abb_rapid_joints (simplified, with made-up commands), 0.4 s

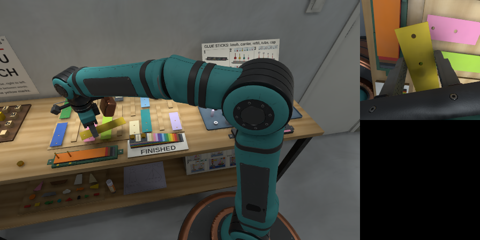R joints -50 9 99 -1 72 124, 497 522 866, 1 -1 -100, 96 28 0, 44. Camera -89 344 1448, 67 -21 -71, -27 -96 2
MoveAbsJ [-50.3,9.4,98.6,-0.6,71.9,124.0], v10, fine, tool0;
g_MoveTo 43.7;

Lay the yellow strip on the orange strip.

MoveAbsJ [-58.3,14.5,93.4,-0.2,71.9,151.2], v300, fine, tool0;
g_MoveTo 38.7;
